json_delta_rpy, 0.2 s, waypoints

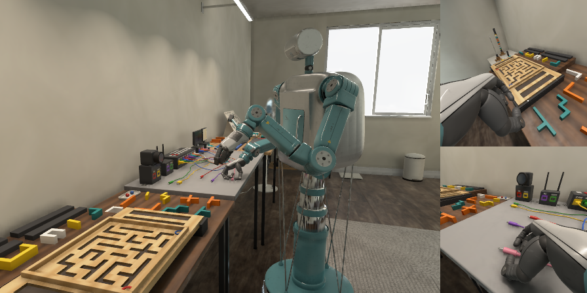R 372 -161 -2, 23 59 -77, 93 -36 0, 13, tips 18 27 106, 18 67 108, 6 44 74. L 540 238 190, 32 -27 -91, -65 -76 0, 10, tips 17 -29 106, 17 -65 108, 7 -44 74. Base. Camera 788 1216 436, -25 -95 -18, -97 25 0

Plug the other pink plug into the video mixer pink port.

{"right": {"position": {"x": -0.2, "y": -0.1, "z": -0.3}, "grip": 0.12, "thumb": {"thumb_x": 0.0, "thumb_y": 2.4, "thumb_z": 0.0}, "index": {"index_x": 0.0, "index_y": -2.5, "index_z": 0.1}, "middle": {"middle_x": -0.1, "middle_y": -0.2, "middle_z": -0.7}}, "left": {"position": {"x": -0.2, "y": -0.2, "z": 0.2}, "thumb": {"thumb_x": 0.0, "thumb_y": -0.5, "thumb_z": -0.5}, "index": {"index_x": -0.1, "index_y": 0.2, "index_z": 0.0}, "middle": {"middle_x": 0.0, "middle_y": -0.1, "middle_z": 0.2}}, "base": {"forward": 0.0, "left": -0.1, "turn_left": 0.0}}
